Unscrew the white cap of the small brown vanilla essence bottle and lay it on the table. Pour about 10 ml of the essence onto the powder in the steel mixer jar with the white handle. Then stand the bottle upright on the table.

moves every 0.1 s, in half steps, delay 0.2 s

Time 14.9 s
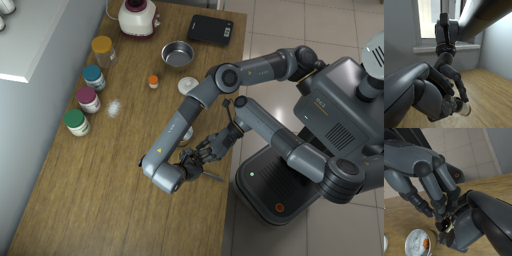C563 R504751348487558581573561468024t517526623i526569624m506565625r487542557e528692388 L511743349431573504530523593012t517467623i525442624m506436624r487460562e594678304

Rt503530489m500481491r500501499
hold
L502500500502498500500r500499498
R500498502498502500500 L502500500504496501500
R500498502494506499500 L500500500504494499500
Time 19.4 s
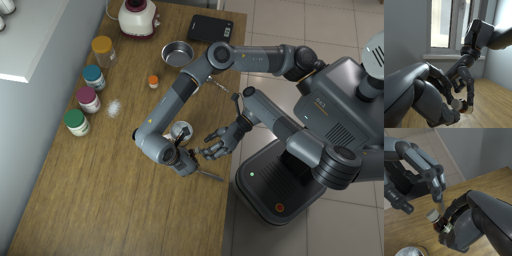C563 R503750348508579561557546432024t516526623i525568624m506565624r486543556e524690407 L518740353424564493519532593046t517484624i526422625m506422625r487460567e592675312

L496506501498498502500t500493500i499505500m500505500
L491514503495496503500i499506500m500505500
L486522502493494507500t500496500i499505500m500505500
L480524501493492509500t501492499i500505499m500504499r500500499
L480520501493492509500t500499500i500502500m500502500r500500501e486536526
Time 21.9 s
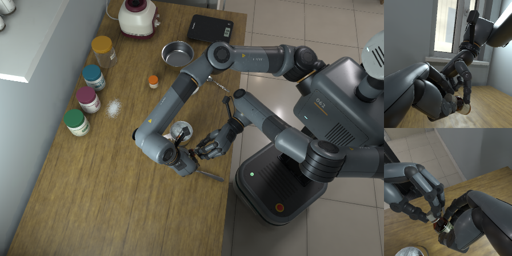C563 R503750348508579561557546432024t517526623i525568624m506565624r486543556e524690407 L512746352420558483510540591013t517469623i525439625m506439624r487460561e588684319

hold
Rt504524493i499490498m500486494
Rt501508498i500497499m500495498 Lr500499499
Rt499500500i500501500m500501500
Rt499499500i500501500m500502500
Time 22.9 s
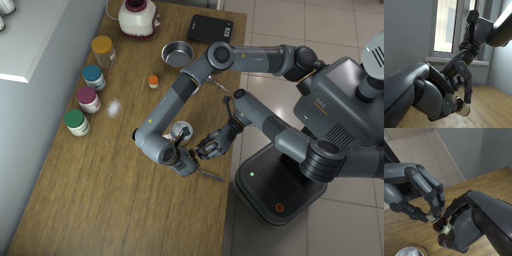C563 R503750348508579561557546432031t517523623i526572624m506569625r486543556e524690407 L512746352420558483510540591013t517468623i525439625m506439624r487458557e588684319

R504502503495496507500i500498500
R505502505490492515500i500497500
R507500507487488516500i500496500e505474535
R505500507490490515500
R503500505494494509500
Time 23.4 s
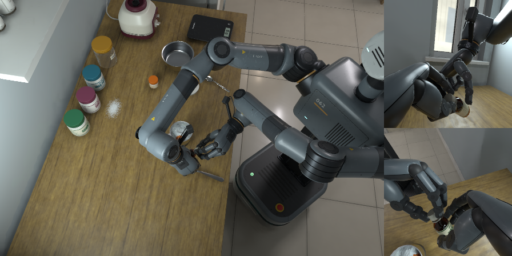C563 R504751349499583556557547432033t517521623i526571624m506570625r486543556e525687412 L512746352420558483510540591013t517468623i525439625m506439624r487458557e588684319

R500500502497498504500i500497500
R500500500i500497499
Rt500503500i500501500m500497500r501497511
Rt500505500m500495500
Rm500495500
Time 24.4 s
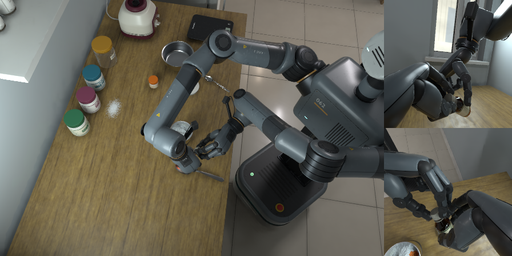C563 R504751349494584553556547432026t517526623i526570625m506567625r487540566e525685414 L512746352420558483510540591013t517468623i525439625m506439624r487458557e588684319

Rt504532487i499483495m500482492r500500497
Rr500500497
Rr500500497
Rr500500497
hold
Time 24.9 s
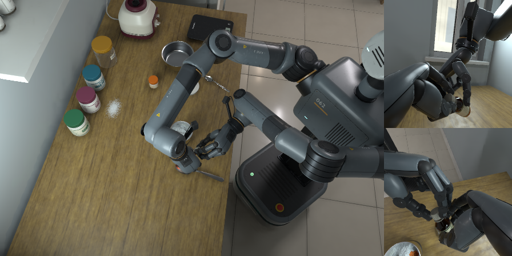C563 R504751349494584553557547432024t516528623i526569624m506567625r487540561e525685415 L512746352420558483510540591013t516468623i525439625m506439624r487458557e588684319

Rr500501498
L500498500508498499500
L500498500514494498500
Rr500501499 L500498498520490499500
L500498498522488500500
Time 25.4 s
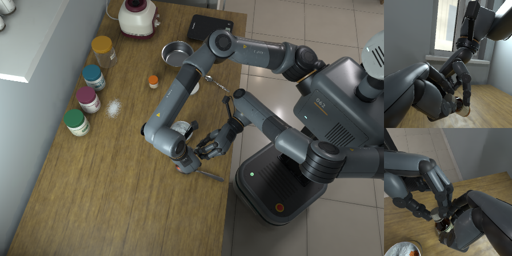C563 R504751349494584553557547432024t516528623i526569624m506567625r487541558e525685415 L512746352421559485508535593013t516468623i525439625m506439625r487458557e589684318

L500498500524486500500
L500500500524486502500t506473489i499516494m500514493r500499500
L502500500522486501500t507470487i499517493m500516492
L502500500522484501500t509467485i499518492m500517491
L502500500522484503500
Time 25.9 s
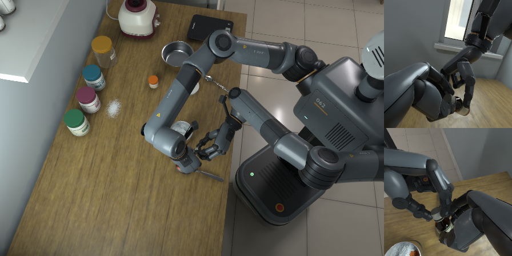C563 R504751349493584554557547433024t516528623i526570624m506567625r487542557e525685414 L512746352422561488496515599013t513468623i525440625m506438625r486457557e588687315

L500500500520484503500
L502500500512490502500t511467485
L502500500506496501500
hold
hold
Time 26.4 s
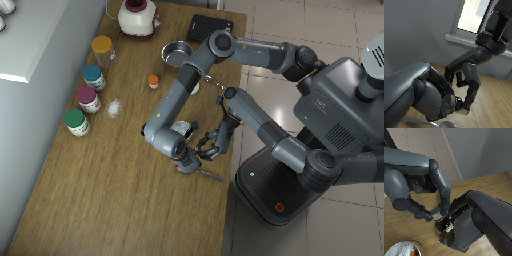C563 R504751349493584554557548433024t516528623i526570624m506567625r487542557e525685414 L512746352422562488486502599012t512468623i525441624m506438624r486457557e588690314

L502498500508494501500t513466485e499496504
L502498500516488503500e501488506
L502500502520484503500
L500498500522484503500
L500498500522484503500
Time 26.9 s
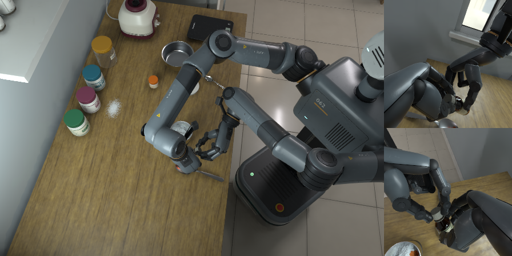C563 R504751349493584554557548433024t516528623i526570624m506567625r487542557e525685414 L512746352422561488480494598013t514469623i525440625m506439624r486457557e588689315

R500500498 L500498500522482503500t505473489i499517494m500512495r500500499
L500498500522484503500t502477491i499516495m500510496
L502500500520486503500t502474489i498518494m500511495
L500500500512490502500t502471487i498520492m500513493
Lt501477492i499517494m500510496
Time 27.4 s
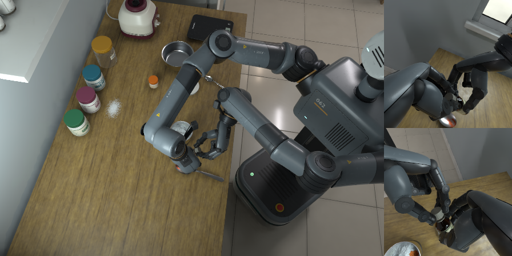C563 R504751349494584553557547432024t516528623i526569624m506567625r487542557e525685414 L512746352422562488465473590012t521468623i525438626m506440624r486457556e588692313

Lt500478492
Lt500476490m500510495
L502498500504500501500t502470487i498520492m500513493
R500498500496504499500 L500498500516490503500t502467485i498521491m500514492
R500498500490508498500 L500500500528478504500t502471487i498520492m500513493e501504492
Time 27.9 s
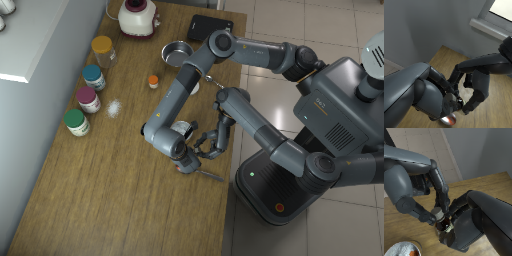C563 R504751349494584553557547432024t516527623i526569624m506567625r487542557e525685415 L512746352422562488463470588012t520468623i525438625m506440624r486457556e588692313

R500500502486512498500 L502500502541466507500t503468485i498521492m500515493e502502490
R497498504482514497500 L502498502553458508500t502474490i499517494m500512495
R498498502478518497500 L500498500563450510500
R498498502476520496500t506532487m500482492r500501499 L502498498571446511500t502471487i498519492m500514493
R500500502476520496500 L502498500575442512500t502474489i499518493m500512494
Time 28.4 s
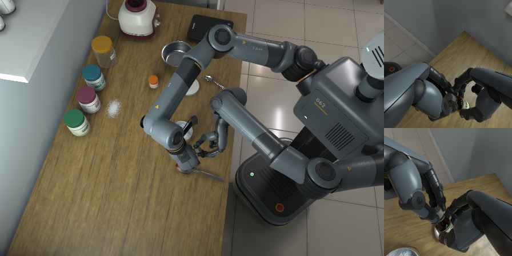C563 R504751350501591542549536420024t516527623i526569624m506567624r487542557e526686423 L512746352422562487442437552013t518468623i525439625m506439624r486457556e588696308

R499498504476520496500 L502498500575442512500t503471487i498519492m500514493
R499500504474520496500 L502498502575442512500t503468485i498521491m500516492
R499500504474522496500 L502498502575442512500i498520492
R499500504476522496500 L502498502575442512500t503471488i499519493m500514494
R499502504476520496500 L502498500575442514500t504468485i498520492m500515492
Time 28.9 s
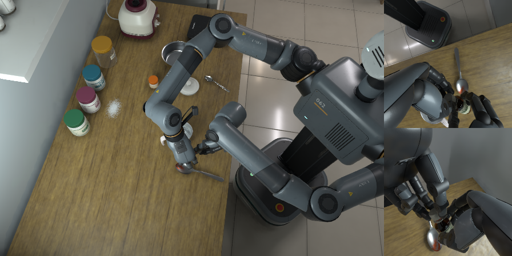C563 R503750350510598519533514407024t516526623i525568624m506566624r486543556e528688437 L512746352423562487445424466012t517468623i525439625m506439624r486457556e594710293

R500502502474520496500 L502498500575442514500e550586455
R500502502476522496500 L502498502575442512500
R501502504477522494500 L503500505575442512500
R501502504475520494500 L503500505573442512500
R501502504474520496500 L503498505573442512500
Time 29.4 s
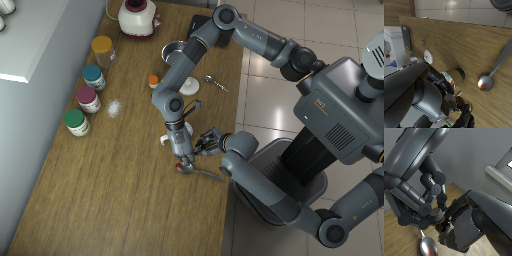C563 R503750350515599494515492401024t516526623i525567624m506566624r486543556e533690449 L513746351423562488490469405012t517468623i525440625m506440624r486457556e607732282

R501502504476520496500 L503498505573442514500e563594512
R501504504478520497500 L505498505569446513500
R502504502480518497500 L505496505561450512500
R502502502482514497500 L504498503549460508500
R502502502488510498500 L504498503536472506500
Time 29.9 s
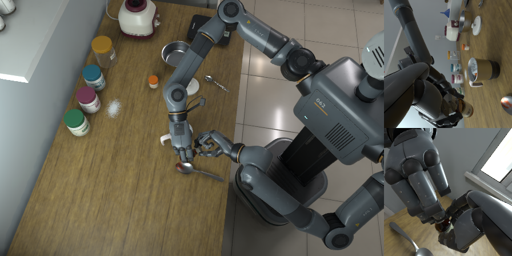C563 R503750350515594471497471404024t516526623i525567624m506566624r486543556e539692458 L513745352423562488539533414012t517468623i525440625m506440624r486457556e623756287

R502502500494506499500 L502500502517484505500
hold
L500502502500498500500
hold
hold
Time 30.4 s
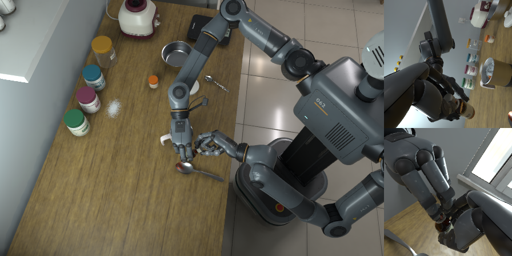C563 R503751350515592465492466406024t517526623i525568624m506566624r486543556e541692460 L514745352422562488549548427012t517468623i525440625m506439624r486457556e628764295

L510494504
L517486505498502498500
L528482504496504487500t503470487i499517493m500514493
R498498502 L534484505496508475500t502477492i499514495m500511496
R492500511504500503500 L533498507495510467500t503475491i499515495m500511495
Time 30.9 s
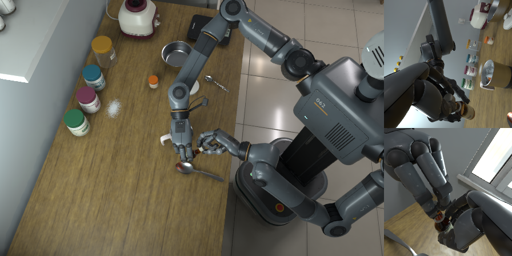C563 R504751350515592465492466406024t517526623i525568624m506565624r486543556e541692460 L517743353425565488550545426012t517468623i525440625m506439624r486457556e627764294

R486502524507500505500t505534487m500484494 L531514509493512465500t504472489i499517494m500513494
R478504537511500508500 L529530511493512465500t505468486i499518492m500515492
R472502548515502510500 L528542513495512465500t505467485i498519492m500516492
R469500552515502510500 L526554512497514465500e487484490
R469498552515500510500t503535486i499482495m500482492 L522564512497514465500t505470487i499517493m500514493e488480484
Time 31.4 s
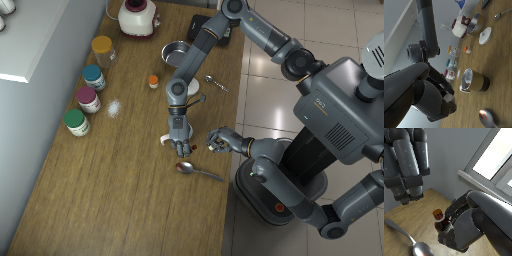C563 R500751356511595470493471405024t518526623i525568624m506565625r486543556e542691461 L526747355444583491553527420012t516468623i525440625m506439624r486457556e622759292

R470500550517500511500 L519572509499514465500t504475491i499514495m500512495e490482486
R467502552517502511500 L517578511500514464500t504472489i499516494m500513494e490492498
R469506552517502511500 L513582510501514466500t504475491i499514495m500512495e489494506
R470512550517500511500 L511582510501516466500t503476491m500511495e486488502
R472520546517500511500 L507580507503516466500e481488507
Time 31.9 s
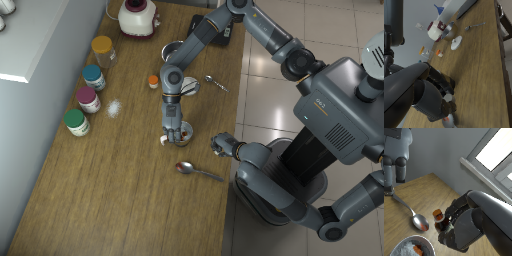C563 R491752371500599484494484401024t517526623i525568624m506565625r486543556e545688464 L532767358473596495548509413013t516468623i525440625m506439624r486457556e619755290

R475528543517500511500 L503576505503514468500e481498519
R481526531513502508500 L502562502503510478500t504473490i499516494m500513494
R489518518507500505500 L502544502502506488500t504470488i499517493m500514493
R497508508503500505500 L502522500501502494500t505467485i498519492m500516492
Lt504473489i499516494m500513494
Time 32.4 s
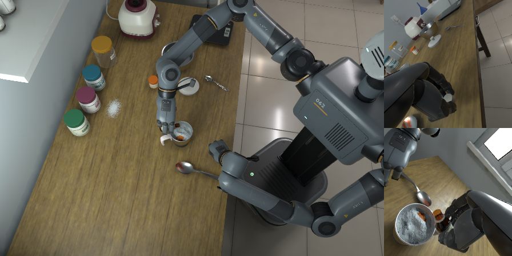C563 R484758382492600498494497400024t517526623i525568624m506565625r486543556e546688465 L534787360499600499538500408013t516468623i525440625m506439624r486457556e615754294

L500500498t504476491i499514495m500511495
hold
L500500500
hold
hold
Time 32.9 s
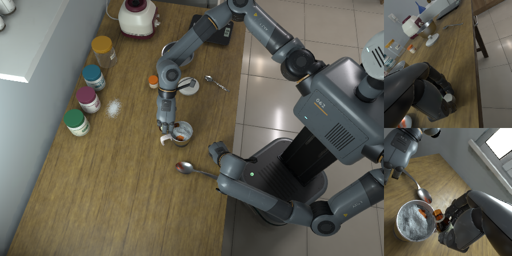C563 R484759383490600498494498400024t517526623i525568624m506565625r486543556e547688465 L534788360500600500538499407013t517469623i525440625m506439624r486457556e615755295

hold
L500504500
L500508500
L500510500
L500512500
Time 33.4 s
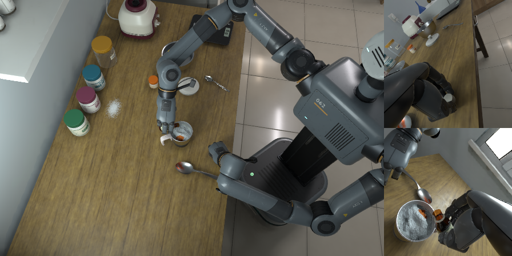C563 R484759383490600498494498400024t517526623i525568624m506565625r486543556e547688465 L534789360500600500538499407013t517469623i525440625m506439624r486457556e615755295

L500500500t503473490i499516494m500512495
Lt503471489m500513494
hold
hold
hold
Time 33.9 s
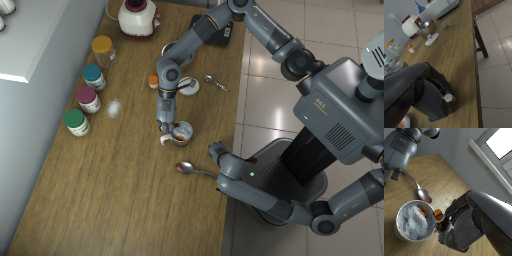C563 R484759383490600498494498400024t517526623i525568624m506565625r486543556e547688465 L534789360500600500538500407013t516469623i525440625m506439624r486457556e615755295

hold
Lt503479493i499512496m500510496
Lt501494499i500503499m500503499
Lt500501500i500499500m500499500
Lt500501500i500498500m500498500
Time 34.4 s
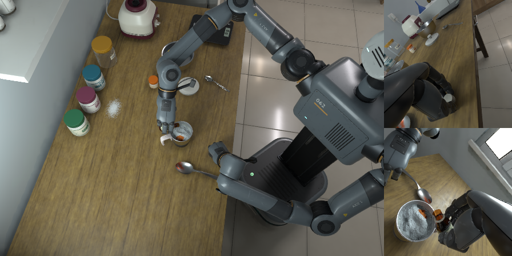C563 R484759383490600498494498400024t517526623i525568624m506565625r486543556e547688465 L534789360500600500538499407014t516469624i525440625m506439624r486457556e615755295

Lt500501500i500498500m500498500
Lt500501500i500498500m500498500
Lt500505500i501492500m500494500r500501502
Lt501508499i501490499m500492499r500502506
Li501490499m500495500r500503507
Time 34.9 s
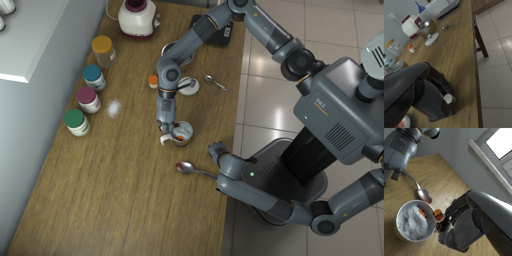C563 R484759383490600498494498400024t517526623i525568624m506565625r486543556e547688465 L534789360500600500538499407019t516472624i525437625m506436625r486457556e615755295

Lt501503499i500495499r500502506
L502494498t500501500i500498500m500498500r500500505
L502476498i500501500m500498500
L500462500i500501501
L500472502r500500501
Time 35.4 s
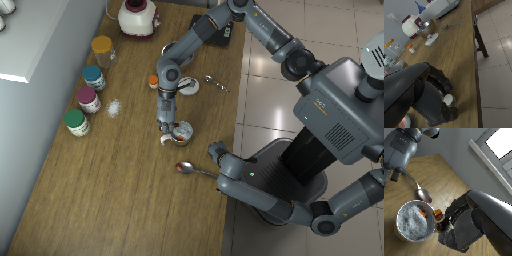C563 R484759383490600498494498400024t517526623i525568624m506565625r486543556e547688465 L535788360500600499538499407034t517479623i526427624m506429624r487460565e615755295

L500490500
hold
hold
hold
hold
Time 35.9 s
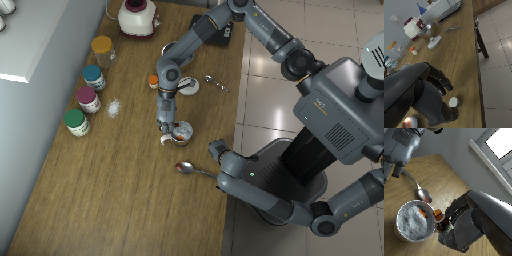C563 R484759383490600498494498400024t517526623i525568624m506565625r486543556e547688465 L534784360500600500538499407035t516479623i526428625m506428624r487460566e614753294

hold
hold
hold
hold
R498494500500498514500 L504480499501500504500t500502500i500498499m500498500e500490486
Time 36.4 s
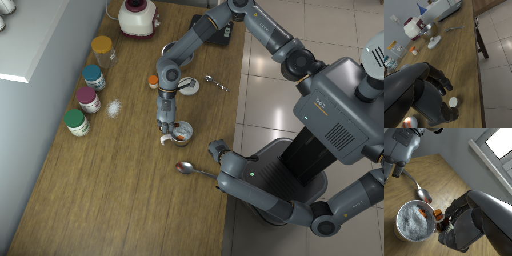C563 R484759383490600498494498400024t517526623i525568624m506565625r486543556e547688465 L534784360500600500538499407035t516479623i526428625m506428624r487460566e614753294

R498492498502498529500 L509458497503500509500t500508500i501492499m500492500e503480470
R502496498503498533500 L522444491507500519500t500512500i501487500m500488500e525492459
R504500499501498533500 L536440488511500530500m500490500
R506500501501500533500 L545442483513498534500
R508498501503500533500 L550446482513498534500i500499500
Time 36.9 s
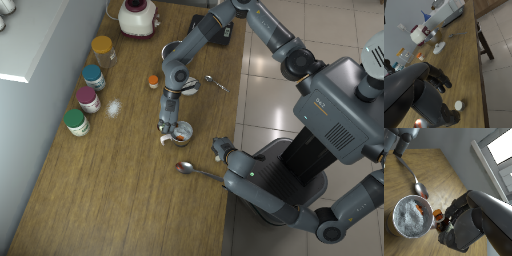C563 R483758382471596499495498400024t517526623i525568624m506565625r486543556e550686467 L537774359489599503538507408053t516487623i527418625m506418624r487460566e616751288

R506494499501498531500 L551448482515500535500
R504492499500498524500 L551452482513502534500
R504494499501500518500 L541462486510500528500
R504496499502500514500 L526474490507500519500
R502498500501500508500 L511486496
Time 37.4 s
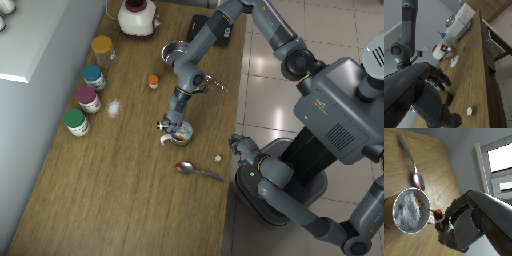C563 R483757382446584500496498400024t517526623i525568624m506565625r486543556e556684471 L550759354456589515532531410059t516491623i527415625m506415624r487460566e640759278

hold
L498500500500500500500
L500500500
hold
hold
